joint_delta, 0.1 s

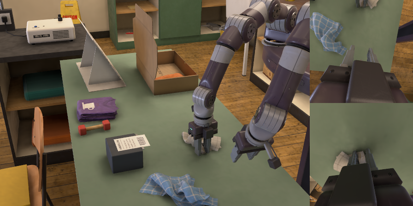R joints -31 68 24 52 0 38 -69, 477 67 13, -3 -1 -100, 98 18 -3, 27. L joints 31 45 24 78 32 54 -145, 449 309 151, 0 -50 -86, -100 0 0, 41. Torso joints 811. Base. Camera 924 1137 815, -22 -86 -47, -97 25 -1

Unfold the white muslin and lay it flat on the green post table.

R499497505505500494501495 B500500500
